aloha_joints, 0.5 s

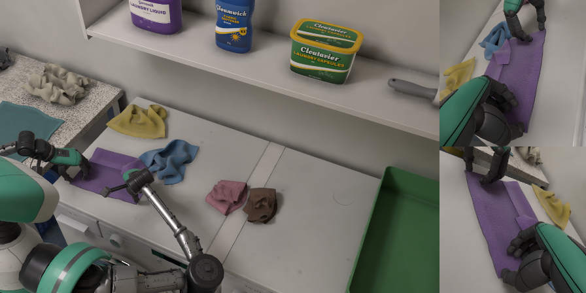R joints 78 54 -64 124 68 -65 18, 478 -66 871, 3 3 -100, 66 75 4, 27, tips 15 26 124, 21 67 126, 4 68 126, -12 69 122, -27 71 109. L joints 52 66 -36 132 72 -68 10, 452 148 873, 3 -3 -100, -70 71 -4, 27, tips 15 -26 124, 21 -68 125, 4 -68 125, -12 -69 122, -27 -70 109. Torso joints 161. Base. Camera -224 -719 2066, 62 30 -72, 44 -90 0
[0.905, 1.148, -0.627, 2.301, 1.264, -1.179, 0.174, 0.28, 0.015, -0.026, 0.124, 0.021, -0.068, 0.125, 0.004, -0.068, 0.125, -0.012, -0.069, 0.122, -0.027, -0.070, 0.109, 1.359, 0.939, -1.116, 2.167, 1.191, -1.130, 0.320, 0.28, 0.015, 0.026, 0.124, 0.021, 0.067, 0.126, 0.004, 0.068, 0.126, -0.012, 0.069, 0.122, -0.027, 0.071, 0.109, 0.161, 0.000, 0.000, 0.000]

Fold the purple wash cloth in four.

[0.880, 1.150, -0.639, 2.295, 1.239, -1.152, 0.167, 0.28, 0.015, -0.026, 0.124, 0.021, -0.067, 0.125, 0.005, -0.068, 0.126, -0.013, -0.068, 0.122, -0.027, -0.070, 0.109, 1.340, 0.938, -1.126, 2.157, 1.173, -1.112, 0.313, 0.28, 0.015, 0.026, 0.124, 0.021, 0.068, 0.126, 0.004, 0.068, 0.125, -0.012, 0.069, 0.122, -0.027, 0.070, 0.109, 0.161, 0.000, 0.000, 0.000]
